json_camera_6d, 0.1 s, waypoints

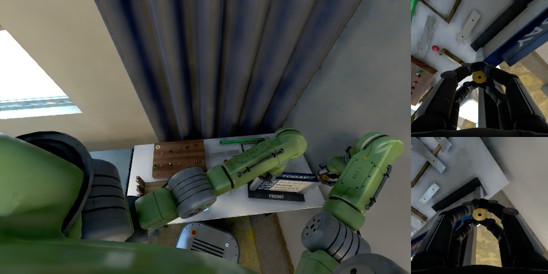R 490 168 680, 0 55 84, 83 47 -30, 0, tips 18 -6 146, 18 5 147, -18 3 146, -18 -3 146. L 240 153 689, 0 55 84, 68 62 -40, 0, tips 19 3 145, 18 -3 146, -18 -4 146, -18 3 146. Base. Camera 893, 0 -54 -84
{"right": {"position": [0.490, 0.168, 0.680], "rotation": [0.557, -0.696, 0.454, 0.831, 0.467, -0.304], "gripper": 0.000, "thumb": [0.018, -0.006, 0.146], "index": [0.018, 0.005, 0.147], "middle": [-0.018, 0.003, 0.146], "ring": [-0.018, -0.003, 0.146]}, "left": {"position": [0.240, 0.153, 0.689], "rotation": [0.737, -0.566, 0.369, 0.676, 0.618, -0.402], "gripper": 0.000, "thumb": [0.019, 0.003, 0.145], "index": [0.018, -0.003, 0.146], "middle": [-0.018, -0.004, 0.146], "ring": [-0.018, 0.003, 0.146]}, "base": [0.000, 0.000, 0.000]}

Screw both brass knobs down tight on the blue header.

{"right": {"position": [0.490, 0.167, 0.680], "rotation": [0.927, -0.315, 0.202, 0.374, 0.777, -0.506], "gripper": 0.001, "thumb": [0.018, 0.003, 0.142], "index": [0.018, -0.012, 0.139], "middle": [-0.018, -0.009, 0.139], "ring": [-0.018, 0.009, 0.139]}, "left": {"position": [0.240, 0.153, 0.688], "rotation": [0.990, -0.123, 0.074, 0.144, 0.828, -0.541], "gripper": 0.000, "thumb": [0.018, -0.003, 0.142], "index": [0.018, 0.007, 0.140], "middle": [-0.018, 0.005, 0.141], "ring": [-0.018, -0.007, 0.141]}, "base": [0.000, 0.000, 0.000]}
